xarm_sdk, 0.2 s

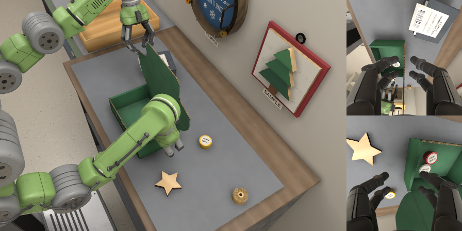R 474 -151 123, 19 25 -95, -14 97 22, 64, tips 18 -40 147, 18 40 147, -18 40 146, -18 -40 147. L 552 163 239, 0 -31 -95, 100 -1 0, 23, tips 18 20 147, 18 -20 147, -18 -20 147, -18 20 147. Base. Camera 225 -576 904, 33 51 -80, 86 -51 3
right.set_servo_cartesian([473.7, -151.4, 123.0, 166.8, 12.8, -175.0])
right.set_gripper_position(431)
right.move_thumb(18.2, -40.0, 146.6)
right.move_index(18.4, 40.0, 146.5)
right.move_middle(-18.4, 40.0, 146.2)
right.move_ring(-18.4, -40.0, 146.5)
left.set_servo_cartesian([552.2, 162.9, 238.7, -179.9, 17.9, 89.4])
left.set_gripper_position(158)
left.move_thumb(18.4, 19.9, 146.7)
left.move_index(18.4, -19.6, 146.5)
left.move_middle(-18.4, -19.6, 146.5)
left.move_ring(-18.4, 19.6, 146.5)
base.move(0.0, 0.0, 0.0)

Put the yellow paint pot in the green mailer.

right.set_servo_cartesian([498.1, -205.6, 112.4, 163.9, 13.3, -173.6])
right.set_gripper_position(436)
right.move_thumb(18.4, -39.6, 146.5)
right.move_index(18.4, 40.6, 146.5)
right.move_middle(-18.4, 40.4, 146.2)
right.move_ring(-18.4, -40.4, 146.5)
left.set_servo_cartesian([552.6, 163.0, 238.4, -179.9, 17.9, 89.4])
left.set_gripper_position(159)
left.move_thumb(18.4, 20.4, 146.9)
left.move_index(18.4, -19.9, 146.6)
left.move_middle(-18.4, -19.9, 146.6)
left.move_ring(-18.4, 19.9, 146.6)
base.move(0.1, 0.0, 0.0)
